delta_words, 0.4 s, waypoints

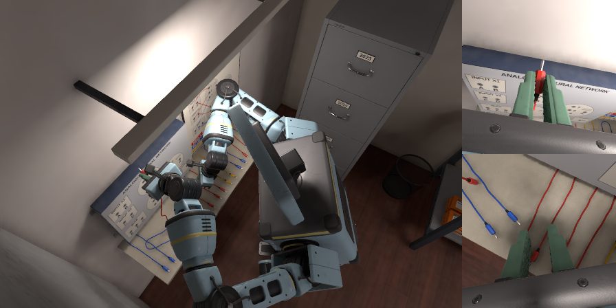R -139 1179 594, -44 90 -5, -11 0 99, 22. L -269 841 460, -72 49 50, 57 0 82, 11. Base. Camera 1346, 1 84 54, 100 -1 0

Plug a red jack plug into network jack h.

R right 0 tipaway 0 L right 0 close 11 B499500500
